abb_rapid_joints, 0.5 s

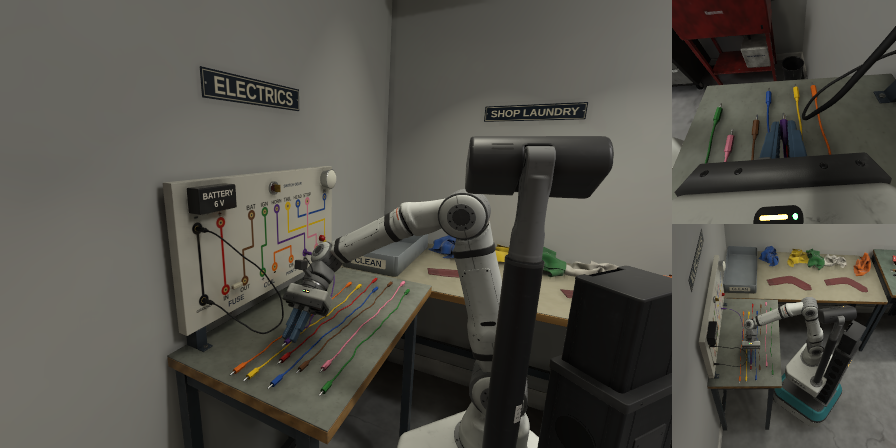R joints -40 10 111 55 71 -115, 290 420 52, -49 60 -63, 77 64 1, 10. Torso joints 231. Base. Camera -420 597 492, 90 -37 -23, -38 -93 0
MoveAbsJ [-40.1,9.9,110.7,55.4,70.7,-115.0], vmax, fine, tool0;
g_MoveTo 10.5;
Set_torso [231.3];
Set_base [0.0,0.0,0.0];

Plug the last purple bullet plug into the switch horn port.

MoveAbsJ [-32.0,2.7,111.5,56.5,64.9,-102.4], vmax, fine, tool0;
g_MoveTo 0.5;
Set_base [-0.1,0.0,0.0];
